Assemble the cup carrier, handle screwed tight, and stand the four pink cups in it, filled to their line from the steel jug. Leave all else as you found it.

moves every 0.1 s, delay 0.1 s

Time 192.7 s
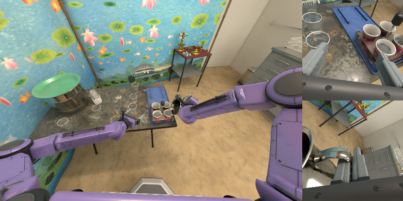C545 R565619376536527589544411509008e582536294 L475640357538542582590500457094e379596279 E502547

hold
hold
hold
hold
hold
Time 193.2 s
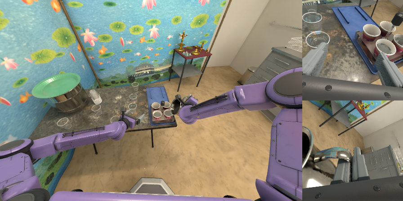C545 R565619376536527589544411509008e582536294 L475640357538542582590500457094e379596279 E502547

hold
hold
hold
hold
hold
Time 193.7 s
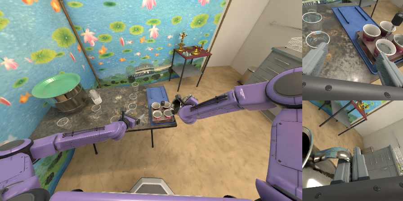C545 R565619376536527589544411509008e582536294 L475640357538542582590500457094e379596279 E502547

R500497518500493501500
R499496537500486501500
R497495552500480502500
R494496556500477501500
R488496554500476501500
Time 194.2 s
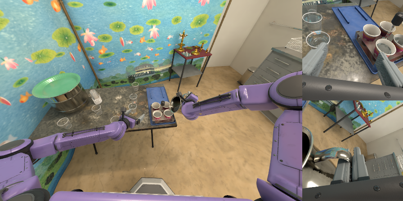C545 R565618385526527593544411514008e587538294 L475640358539542582590500457094e379596279 E502547

R482495552500476500500
R474494549500476500500
R468494546501476500500
R461495541501476500500
R457496536501477500500
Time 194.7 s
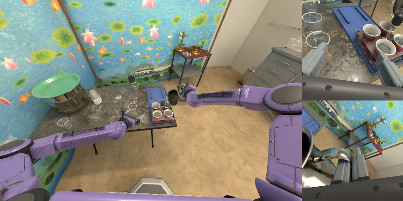C545 R557617407493527596538412527008e592549297 L475640357538542582590500457094e379596279 E502547

R452497529500477499500
R451497523500477499500
R456497514500480500500
R465498508500484500500
R470497504501487500500
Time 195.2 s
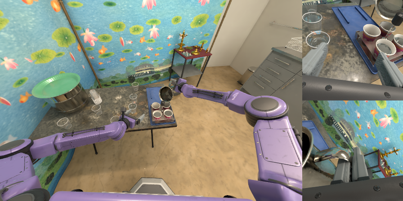C545 R538617420462526589528412538008e591567302 L475641357538542582590500457094e379596279 E502547

R471497502501488500500 L500499499
R470497501501487500500
R471498500500487501500
R474499499500488501500
R478497497501490501500
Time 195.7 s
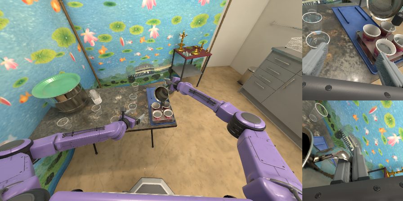C545 R525617421446527580519411542008e588588301 L475640357538542582590500457094e379596279 E502547

R483492493505493499500
R488486489509497497500
R492486488510499496500
R494487488508500496500
R496492491505499497500
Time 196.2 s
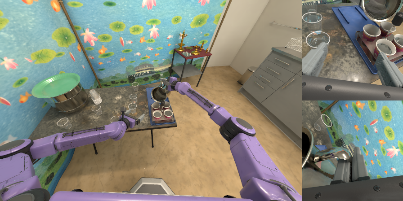C545 R518615419440522577514408537008e586594300 L475641357539542582590500457094e379596279 E502547

R497493493504499498500
R498495495503499498500
R498496496503500499500
R499496497
R500497497502500499500
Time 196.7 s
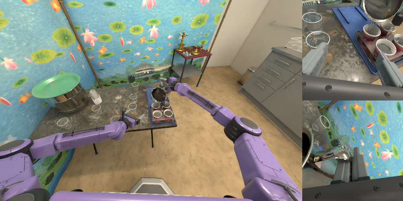C545 R517613416440520577510406532008e589592300 L475641357539542582590500457094e379596279 E502547

R500497498
R500497498502500499500
R499497498
hold
R500497498501500499500
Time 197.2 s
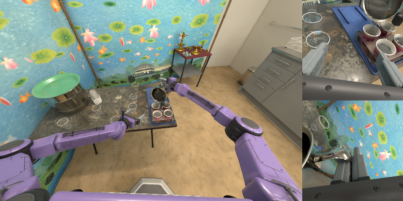C545 R517613416440518578509405530008e590592300 L475641357539542582590500457094e379596279 E502547

R500497498
R499497498502500499500
R499497498
R499497498
hold
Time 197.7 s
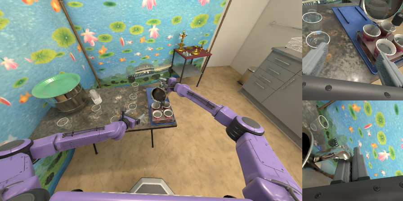C545 R517612415440518578509405528008e590591300 L475641357539542582590500457094e379596279 E502547

R499497498501500499500
hold
R500497498
R500497498501500499500
R500497498502500499500
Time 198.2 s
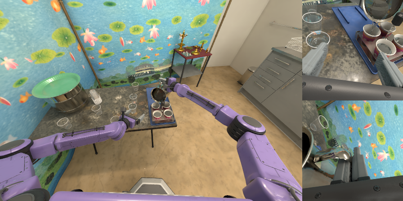C545 R516612415441518578508404528008e591590300 L475641357539542582590500457094e379596279 E502547

R499497498
hold
R499497498
R500497498501500500500
hold
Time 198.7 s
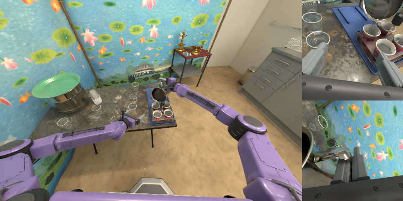C545 R516611415441517579507404527008e591589300 L475641357539542582590500457094e379596279 E502547

R500498498502500499500
hold
R499498498
hold
R500499502498500501500
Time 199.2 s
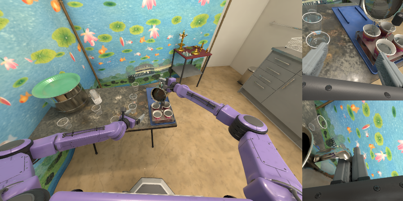C545 R516611414441516579507403525008e591588300 L474640357539542582590500457094e379596279 E502547

R504502507495500503500e493517498
R506506510493500504500e488522500
R507508510492500504500e487522500
R505505507
hold
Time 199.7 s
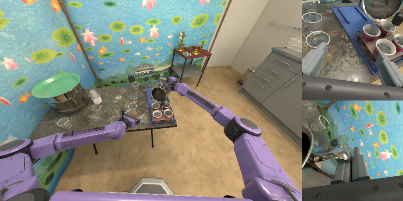C545 R517613417440520577510406532008e588593300 L475640357539542582590500457094e379596279 E502547

hold
hold
hold
R500499499500500500500
hold
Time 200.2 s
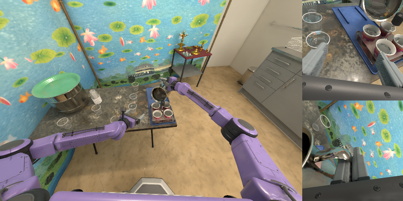C545 R518613418440521577512407534008e587595300 L475640358539542582590500457094e379596279 E502547

hold
hold
hold
hold
hold
